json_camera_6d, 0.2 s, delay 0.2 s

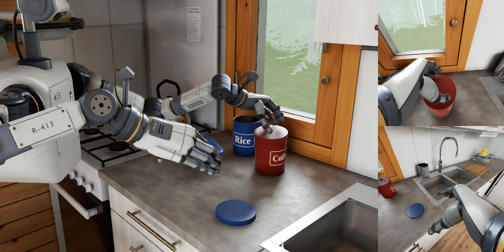R -1 65 738, 28 58 76, 95 -5 -31, 96, tips 15 -12 123, 21 103 125, 4 106 126, -12 107 122, -28 104 103. L 274 -7 1156, 57 82 4, -57 42 -70, 67, tips 14 -6 124, 21 -87 125, 4 -88 125, -14 -85 123, -28 -91 109. Camera 534, -2 -95 -32
{"right": {"position": [-0.001, 0.065, 0.738], "rotation": [0.140, -0.813, 0.565, 0.949, -0.052, -0.310], "gripper": 0.096, "thumb": [0.015, -0.012, 0.123], "index": [0.021, 0.103, 0.125], "middle": [0.004, 0.106, 0.126], "ring": [-0.012, 0.107, 0.122], "little": [-0.028, 0.104, 0.103]}, "left": {"position": [0.274, -0.007, 1.156], "rotation": [0.595, -0.379, -0.709, -0.570, 0.423, -0.704], "gripper": 0.067, "thumb": [0.014, -0.006, 0.124], "index": [0.021, -0.087, 0.125], "middle": [0.004, -0.088, 0.125], "ring": [-0.014, -0.085, 0.123], "little": [-0.028, -0.091, 0.109]}}

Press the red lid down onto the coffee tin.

{"right": {"position": [-0.001, 0.064, 0.738], "rotation": [0.140, -0.813, 0.565, 0.949, -0.053, -0.310], "gripper": 0.096, "thumb": [0.015, -0.013, 0.123], "index": [0.021, 0.106, 0.124], "middle": [0.004, 0.106, 0.126], "ring": [-0.012, 0.107, 0.122], "little": [-0.028, 0.104, 0.103]}, "left": {"position": [0.274, -0.012, 1.154], "rotation": [0.599, -0.389, -0.700, -0.572, 0.404, -0.714], "gripper": 0.067, "thumb": [0.014, -0.006, 0.124], "index": [0.021, -0.087, 0.125], "middle": [0.004, -0.088, 0.125], "ring": [-0.014, -0.087, 0.122], "little": [-0.028, -0.090, 0.108]}}
